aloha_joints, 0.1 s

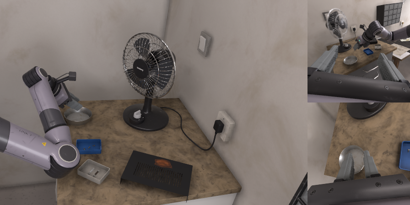R joints 40 49 -35 134 -152 105 82, 458 -283 118, 69 -19 -70, -47 -85 -23, 26. L joints 31 28 -20 143 -107 58 -19, 332 25 269, 28 -96 -7, -92 -25 -31, 94. Torso joints 390. Camera -234 -912 692, 79 35 -50, 47 -87 13
[0.533, 0.484, -0.354, 2.490, -1.874, 1.016, -0.333, 1.00, 0.692, 0.848, -0.613, 2.340, -2.659, 1.825, 1.426, 0.27, 0.390]

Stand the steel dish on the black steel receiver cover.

[0.532, 0.483, -0.355, 2.489, -1.874, 1.016, -0.334, 1.00, 0.723, 0.852, -0.732, 2.338, -2.627, 1.846, 1.564, 0.27, 0.390]
